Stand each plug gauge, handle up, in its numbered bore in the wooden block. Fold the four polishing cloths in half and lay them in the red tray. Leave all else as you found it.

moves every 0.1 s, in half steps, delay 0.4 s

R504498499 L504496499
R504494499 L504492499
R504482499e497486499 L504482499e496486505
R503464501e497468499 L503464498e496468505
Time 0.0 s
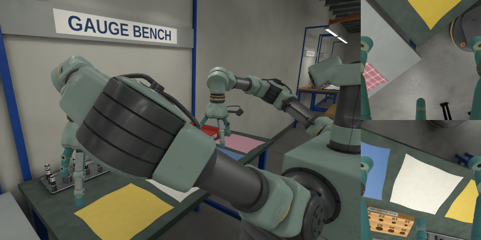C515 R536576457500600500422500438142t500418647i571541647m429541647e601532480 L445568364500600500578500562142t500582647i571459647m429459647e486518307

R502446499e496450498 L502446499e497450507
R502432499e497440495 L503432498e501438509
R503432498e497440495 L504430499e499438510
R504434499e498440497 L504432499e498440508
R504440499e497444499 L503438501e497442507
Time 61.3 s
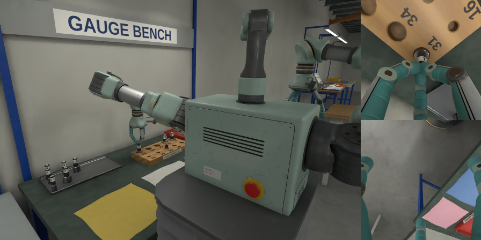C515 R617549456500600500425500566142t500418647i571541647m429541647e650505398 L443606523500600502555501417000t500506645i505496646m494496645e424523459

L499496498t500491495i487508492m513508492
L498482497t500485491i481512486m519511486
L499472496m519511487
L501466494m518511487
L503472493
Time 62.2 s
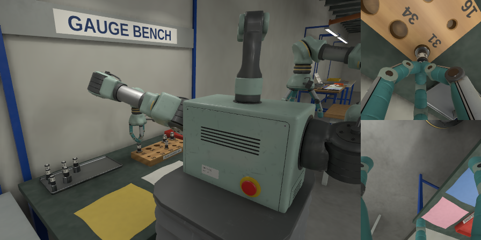C515 R615549458500600499425500566142t500418647i571541647m429541647e650505398 L443603523500600500555500416000t500506646i505497646m494496646e424522458

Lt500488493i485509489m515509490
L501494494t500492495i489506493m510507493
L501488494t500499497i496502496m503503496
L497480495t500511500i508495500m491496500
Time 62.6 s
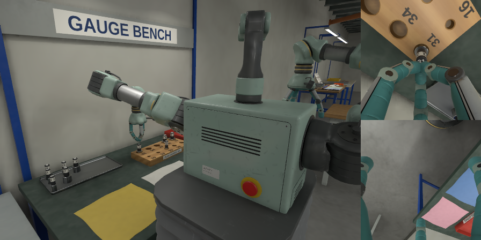C515 R616549457500600500425500566142t500418647i571541647m429541647e650505397 L443601523500600500555500416000t500506646i505496646m494496646e424521458

L485470488t500518501i517490501m483491501
L468464480t500517501i517490501
L443468464t500511500i512493501e485486459
L419478450e480490444
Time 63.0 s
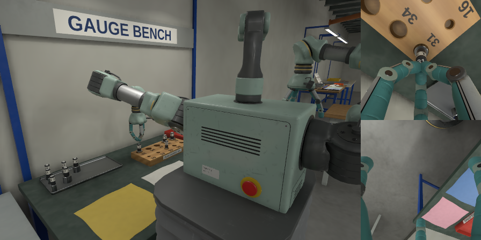C515 R616549457500600500425500566142t500418647i571541647m429541647e650505397 L443601523500600500555500416000t500508645i506496646m493496645e424521458

L399488437t500501500e476496434
L387496431e477500432
L382498429i500501500m501500500e478504431
L381498428e480508434
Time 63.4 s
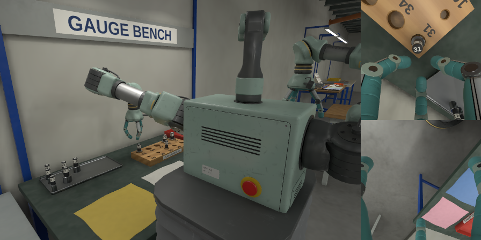C515 R616549457500600500425500566142t500418647i571541647m429541647e650505397 L439597521500600500555500416034t500525646i521487646m478488647e423518454

L381498428e482514440
L381496428e484518443
L380496426e484524451
L380498426
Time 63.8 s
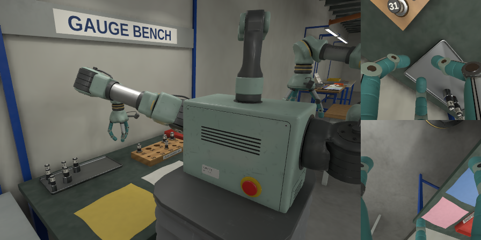C515 R616549457500600500425500566142t500418647i571541647m429541647e650505397 L420596509500600500555500416037t500526646i523486647m477487647e419518442

L381498428
L383500428
L391506433
L403514440
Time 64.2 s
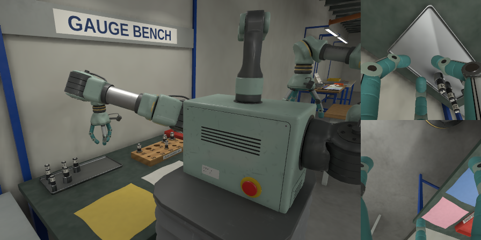C515 R616549457500600500425500566142t500418647i571541647m429541647e650505397 L400595498501600500555500416036t500526646i523487647m478487647e416520432

L430530455
L454544470
L478546485
L491536494
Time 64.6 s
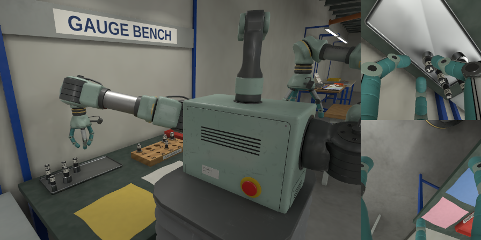C515 R616549457500600500425500566142t500418647i571541647m429541647e650505398 L384596489501600500555500416036t500526646i523487647m478487647e414524426

hold
hold
hold
hold
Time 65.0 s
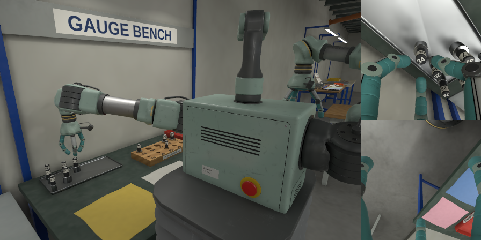C515 R616549457500600500425500566142t500418647i571541647m429541647e650505398 L374602483501600500555500416036t500526646i523487647m478487647e413531425

L499504496
L502510496
L502520496
L503528498
L502534496e497530502
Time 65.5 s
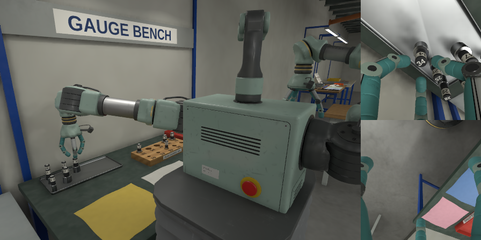C515 R616549457500600500425500566142t500418647i571541647m429541647e650505398 L374605483500600500555500416036t500526646i523487647m478487647e413532425

L502534496
L501528497
L501522497
hold
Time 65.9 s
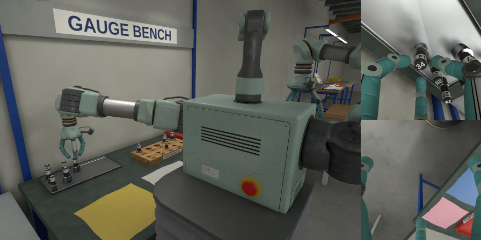C515 R616549457500600500425500566142t500418647i571541647m429541647e650505398 L374607483500600500555500416036t500526646i523487647m478487647e413534425

hold
hold
L501498497
hold
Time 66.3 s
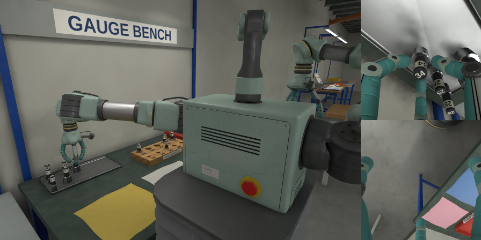C515 R616549457500600500425500566142t500418647i571541647m429541647e650505398 L374613483500600500555500416036t500526646i523487647m478487647e412538425

hold
Lt500496500i496502500m505502500
hold
Lt500496500i496502500m505503500
Lt500496501i496502500m505503500
Lt500496501i496502500m505503500
Lt500495500i496502500m505503500
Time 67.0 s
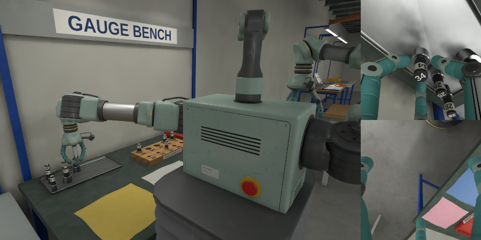C515 R616549457500600500425500566142t500418647i571541647m429541647e650505398 L374614483500600500555500416035t500525646i522487647m478488647e412538425

Lt500494499i496502500m501500499
Lt500494500i496503500
Lt500499499i498501499m503502498
Lt500494497i491505495m512508495
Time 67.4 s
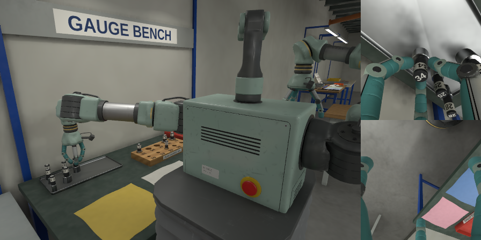C515 R616549457500600500425500566142t500418647i571541647m429541647e650505398 L374614483500600500555500416023t500520647i517490647m484491647e412538425

Lt500489493i485509490m519511490
Lt500488494i485509491m517510491
hold
Lt500488494i484508491
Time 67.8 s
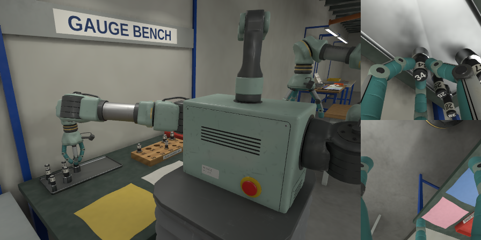C515 R616549457500600500425500566142t500418647i571541647m429541647e650505398 L374614483500600500555500416018t500516647i515491647m485491647e412538425

Lm517509491
Lt500487494
Li483509490m517509490
Lt500487493m518509489
L501494497t500486493i482509490m518510489
L501488497i482509489m519510489
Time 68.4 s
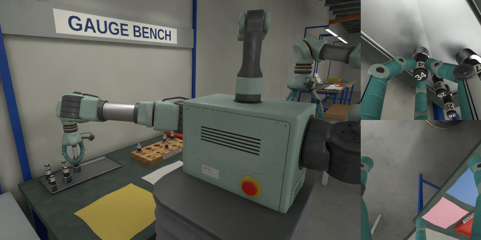C515 R616549457500600500425500566142t500418647i571541647m429541647e650505398 L374614483500600500555500416015t500516646i515492646m487493646e412538425

L501476497i481510489
L501456497m519511488
L501434497t500485492i480510488m520511488
L501410497t500484492i479511487m521511487
L502396496
L511394502
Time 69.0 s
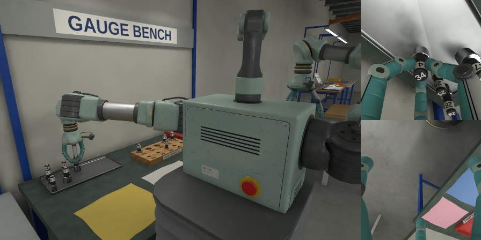C515 R616549457500600500425500566142t500418647i571541647m429541647e650505398 L374613483500600500555500416015t500516646i515492646m487493646e412538425

L525402512m521512487
L555428533
L582458552e512462521
L605482565
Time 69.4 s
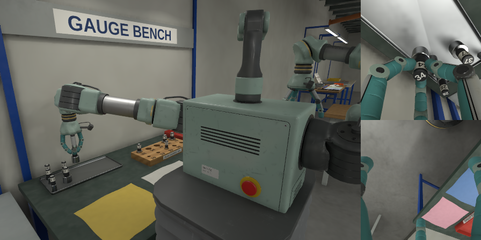C515 R616549457500600500425500566142t500418647i571541647m429541647e650505397 L374602483500600500555500416015t500515646i514492646m487493646e413530425

L615492573
L618494573
L618496573
L619496572e515484559
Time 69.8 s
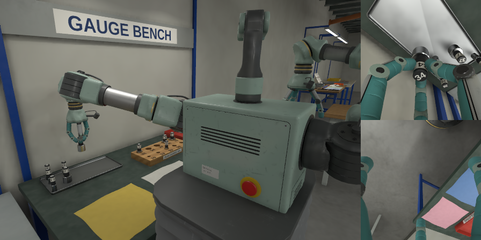C515 R616549457500600500425500566142t500418647i571541647m429541647e650505398 L383589489500600500555500416015t500515646i514492646m487493646e415521426

L619496572
L618496573
L618496573
L618496573e525500582
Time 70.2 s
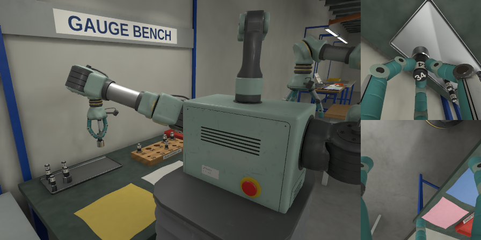C515 R616549457500600500425500566142t500418647i571541647m429541647e650505397 L402589501500600500555500416015t500515646i514492646m487493646e417516432

L619496572e528504582
L618494573e530512586
L617496572e532520589
L609496567
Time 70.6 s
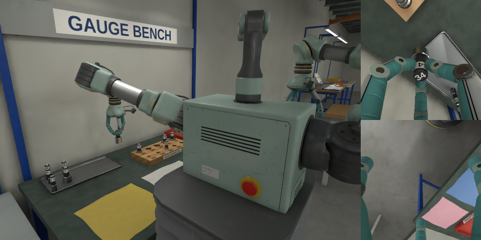C515 R616549457500600500425500566142t500418647i571541647m429541647e650505397 L421589513500600500555500416015t500515646i514492646m487493646e420514443

L600498561
L580508548
L559522535
L534538519
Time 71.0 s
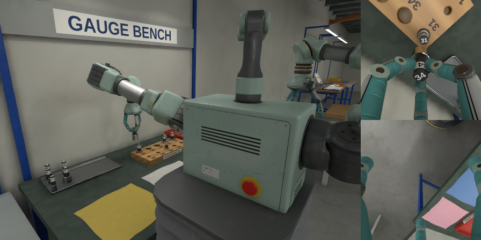C515 R616549457500600500425500566142t500418647i571541647m429541647e650505397 L437588524500600500555500416015t500515646i514492646m487493646e425514456

L517548508
L506554498
L502554496
L501544497
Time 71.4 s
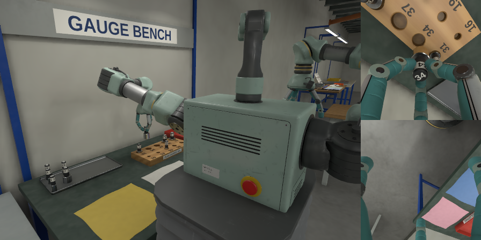C515 R616549457500600500425500566142t500418647i571541647m429541647e650505397 L452591534500600500555500416015t500515646i514492646m487493646e430519467

L501532497
L501518497
hold
hold
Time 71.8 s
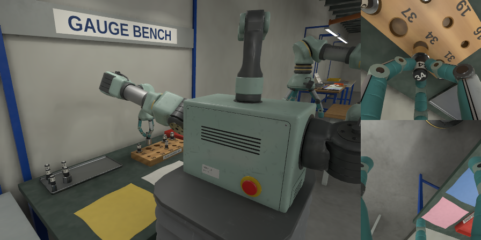C515 R616549457500600500425500566142t500418647i571541647m429541647e650505397 L454599535500600500555500416015t500515646i514492646m487493646e430523470

hold
hold
hold
L501498497
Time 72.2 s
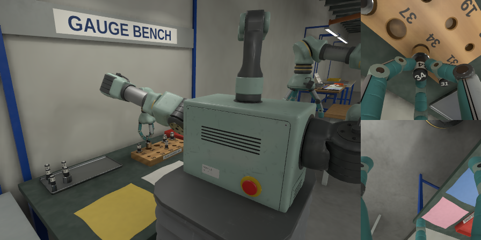C515 R616549457500600500425500566142t500418647i571541647m429541647e651505397 L454604535500600500555500416015t500515646i514492646m487493646e430524471

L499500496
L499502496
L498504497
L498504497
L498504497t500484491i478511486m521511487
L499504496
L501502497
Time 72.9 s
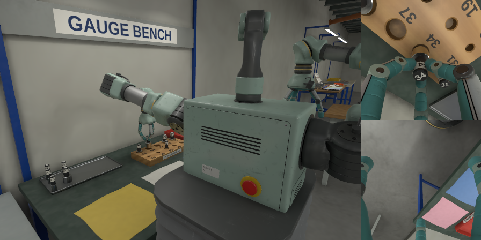C515 R616549457500600500425500566142t500418647i571541647m429541647e650505397 L454604535500600500555500416015t500515646i514492646m487493646e430524471

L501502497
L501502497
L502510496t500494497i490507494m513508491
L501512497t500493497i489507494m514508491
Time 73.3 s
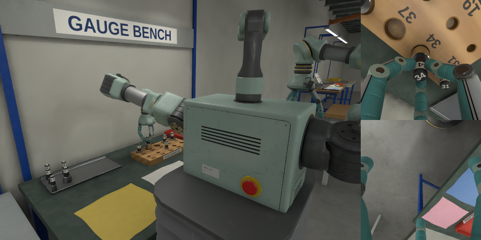C515 R616549457500600500425500566142t500418647i571541647m429541647e650505397 L453606535500600500555500416015t500515646i514492646m487493646e431525471

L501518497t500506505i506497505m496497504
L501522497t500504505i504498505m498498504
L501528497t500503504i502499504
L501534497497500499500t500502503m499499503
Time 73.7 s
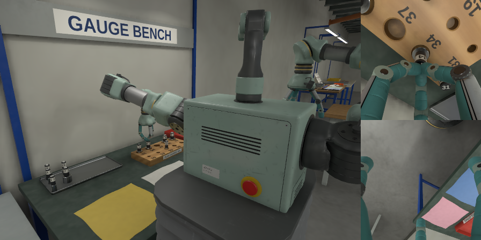C515 R616549457500600500425500566142t500418647i571541647m429541647e650505397 L453606535500600501555500416000t500507642i506496641m495497642e431525471

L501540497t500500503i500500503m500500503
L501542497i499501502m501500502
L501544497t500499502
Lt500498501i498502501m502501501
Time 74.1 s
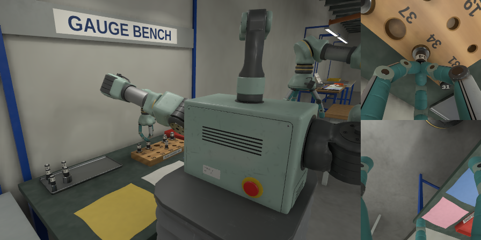C515 R616549457500600500425500566142t500418647i571541647m429541647e650505398 L453606535500600502555501416000t500507644i507496644m494497644e431525471

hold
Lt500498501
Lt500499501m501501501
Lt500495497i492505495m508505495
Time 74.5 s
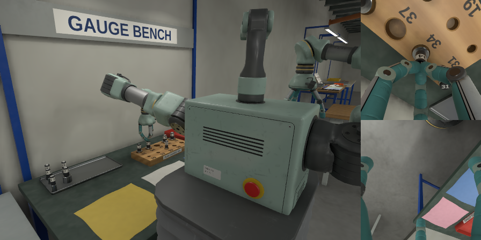C515 R617549456500600500425500566142t500418647i571541647m429541647e650505398 L453606535500600502555501417000t500506645i507495645m495497645e431526471

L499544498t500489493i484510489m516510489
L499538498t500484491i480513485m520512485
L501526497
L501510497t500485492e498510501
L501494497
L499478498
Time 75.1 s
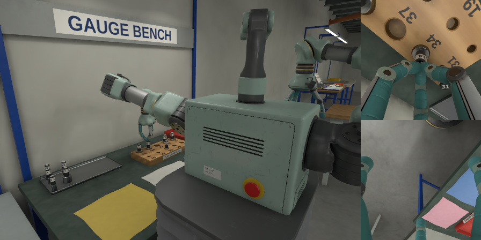C515 R617549456500600500425500566142t500418647i571541647m429541647e650505398 L453606535500600502555501417000t500506645i506496645m495496645e431526472

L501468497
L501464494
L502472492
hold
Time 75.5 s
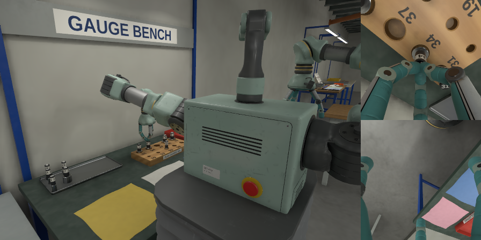C515 R616549457500600500425500566142t500418647i571541647m429541647e650505398 L453606535500600500555500416000t500505645i506496645m495496645e431526471

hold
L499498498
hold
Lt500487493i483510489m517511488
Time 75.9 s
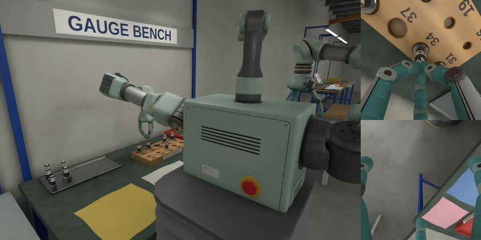C515 R616549457500600500425500566142t500418647i571541647m429541647e650505397 L453601535500600500555500416000t500505646i505496645m495496646e430524470

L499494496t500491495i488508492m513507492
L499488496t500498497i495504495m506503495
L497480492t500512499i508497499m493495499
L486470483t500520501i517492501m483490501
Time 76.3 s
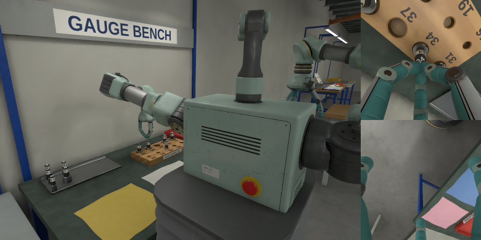C515 R616549457500600500425500566142t500418647i571541647m429541647e650505397 L453601535500600500555500416000t500506646i505496645m495496646e430524470

L469464468i517491502m483489502
L445470445t500511501m488493502
L424480425
L409490409t500501500i501499500e467464414
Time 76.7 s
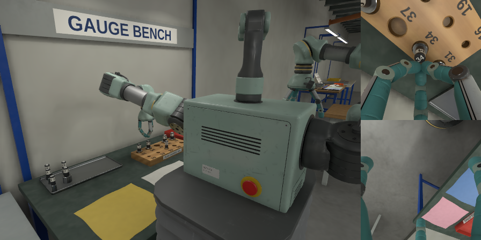C515 R616549457500600500425500566142t500418647i571541647m429541647e650505397 L453600534500600500555500416005t500512645i509495644m492495644e430523470

L400494403e466474408
L397496398m500501500e467482402
L395498399t500499500i499500500e470488403
L394498397e472494403
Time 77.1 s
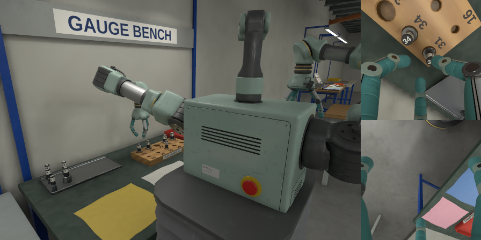C515 R616549457500600500425500566142t500418647i571541647m429541647e650505397 L444596526500600500555500416038t500527646i524487647m477486647e427517462

L394498397
L396498396
L396498396
L396498396e485514412
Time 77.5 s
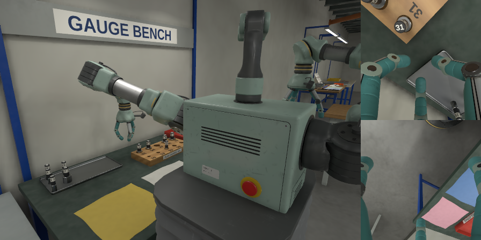C515 R616549457500600500425500566142t500418647i571541647m429541647e650505397 L428596511500600500555500416037t500526646i523487646m477487647e422513446

L394498397e487520415
L394498397e489526418
L394498397e492526426
L394498397e494530432
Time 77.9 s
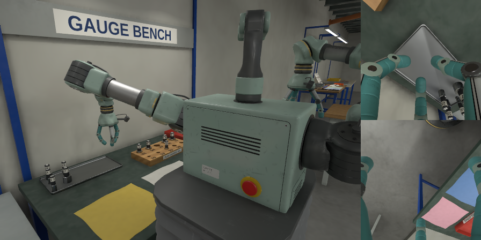C515 R616549457500600500425500566142t500418647i571541647m429541647e650505398 L411596495501600500555500416036t500526646i523487646m477487647e418512430

L397498398
L403504403
L411512412
L434530433
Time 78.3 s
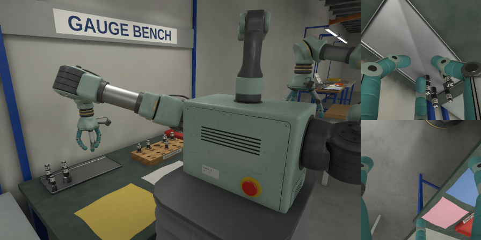C515 R616549457500600500425500566142t500418647i571541647m429541647e650505398 L394596478501600500555500416036t500526646i523487646m477487647e416516416

L456544455
L477546477
L491538489
L498522497
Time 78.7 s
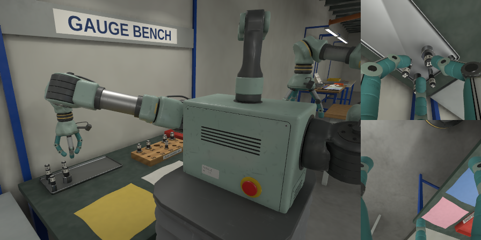C515 R616549457500600500425500566142t500418647i571541647m429541647e650505398 L378597464501600500555500416036t500526646i523487646m477487647e416521407

hold
hold
hold
L502502496
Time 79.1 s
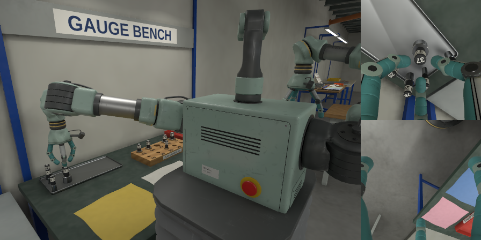C515 R616549457500600500425500566142t500418647i571541647m429541647e650505398 L374604460501600500555499416036t500526646i523487646m477487647e414527405

L503508498
L504518499
L504526499
L504534499
L503534498
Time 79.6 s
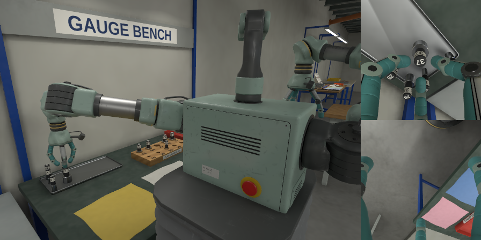C515 R616549457500600500425500566142t500418647i571541647m429541647e650505398 L374605460500600500555500416036t500526646i523487646m477487647e414528405

L501530497
L501522497
hold
L501504497
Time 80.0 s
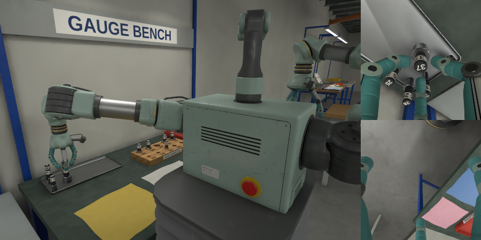C515 R616549457500600500425500566142t500418647i571541647m429541647e650505398 L375609460500600500555500416036t500526646i523487646m477487647e414530405

hold
hold
Lt500496500i497502500m504502500
Li496502500m505503500
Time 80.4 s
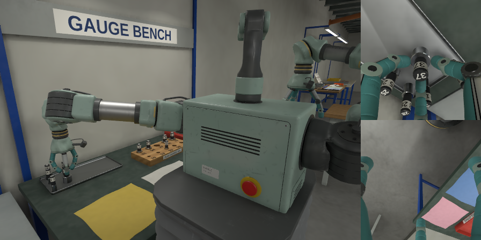C515 R616549457500600500425500566142t500418647i571541647m429541647e650505398 L375614460500600500555499416036t500526646i523487646m477487647e413533405

Lt500496500i496502500
Lt500496500i496502500m505503500
Lt500496500i496502500m505503500
Lt500496500i496503500m505503500
Lt500496500i496503500m501500499
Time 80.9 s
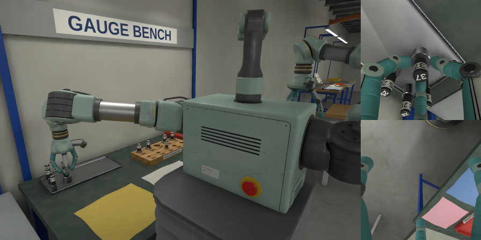C515 R616549457500600500425500566142t500418647i571541647m429541647e650505398 L375614460500600500555500416031t500523646i521488647m480488647e413533405

Lt500496500i496503500m500500499
Lt500496498i494503497m507504496
Lt500489494i484509491m519511490
Lt500485491i479512486m524514486
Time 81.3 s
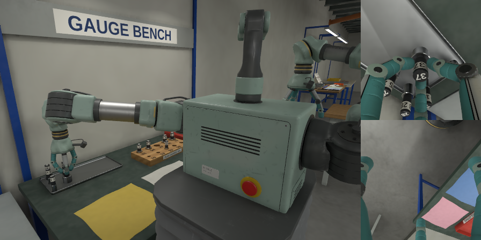C515 R616549457500600500425500566142t500418647i571541647m429541647e650505398 L375614460500600500555500416021t500518646i516491647m484491647e413533405

Lt500485492i480511487m522513487
hold
Lm521512488
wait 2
L501488497e501504497
L501478497e502496496
L501456497
L501436497
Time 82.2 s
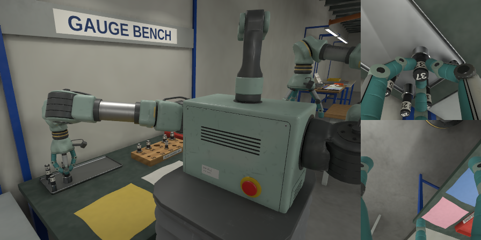C515 R616549457500600500425500566142t500418647i571541647m429541647e650505398 L375614460500600500555500416016t500516646i514492646m486492646e413533405

L499414496t500484492i478511486m522512486
L502398499t500482490i476512483m525514483
L508394504t500480489i473514481m527515481
L519400514t500479488i472514480m528516479e517426515
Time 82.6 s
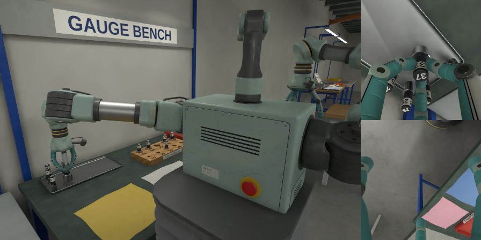C515 R616549457500600500425500566142t500418647i571541647m429541647e650505398 L375611460500600500555500416016t500516646i514492646m486492647e414533405

L544426538i473514480e516432525
L567456561e513446537
L587480582e510456548
L595492590
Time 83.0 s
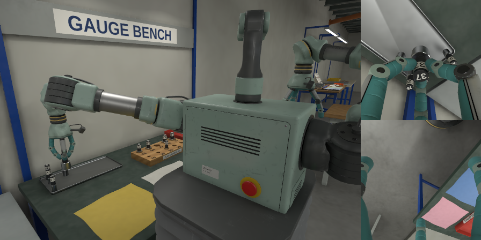C515 R616549457500600500425500566142t500418647i571541647m429541647e650505398 L375596461500600500555500416015t500516646i514492646m486492647e415523405

L599496593
L601496592
L601496592
L601494592e511482579
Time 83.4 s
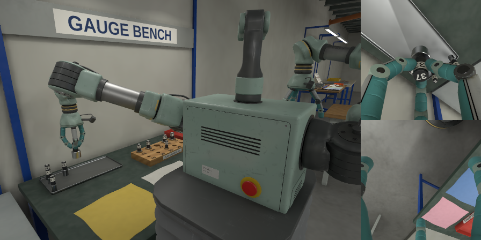C515 R616549457500600500425500566142t500418647i571541647m429541647e650505398 L386589471500600500555500416015t500516646i514492646m486493646e418513409

L601494592
L599494593
L599496593
L598496591
